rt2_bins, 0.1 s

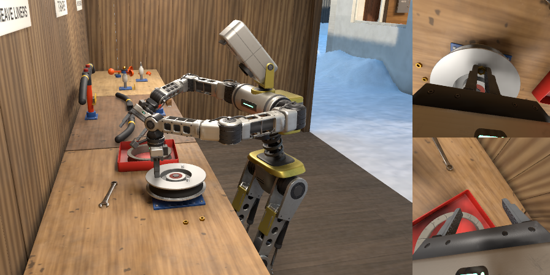R 541 -330 170, 71 5 -71, 58 -61 54, 90. L 547 28 107, 0 0 -100, -28 -96 0, 16. Base. Camera 1026 1362 753, -44 -84 -33, -89 46 0

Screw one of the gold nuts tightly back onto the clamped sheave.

0 128 128 128 128 128 128 46 128 128 128 128 128 112 183 128 128 128
